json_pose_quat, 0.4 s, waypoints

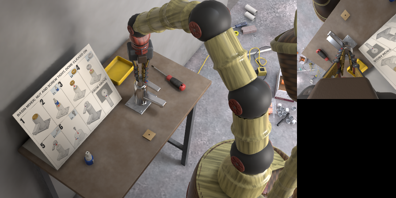R 487 -350 184, 0 0 -100, 89 45 0, 14. Base. Camera 171 661 1493, 16 -56 -81, -96 -27 0
{"arm": {"position": [0.487, -0.350, 0.184], "rotation": [0.002, 0.523, 0.853, -0.001], "gripper": 0.014}, "base": [0.000, 0.000, 0.000]}

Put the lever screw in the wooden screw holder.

{"arm": {"position": [0.490, -0.349, 0.182], "rotation": [0.000, 0.688, 0.725, -0.002]}}
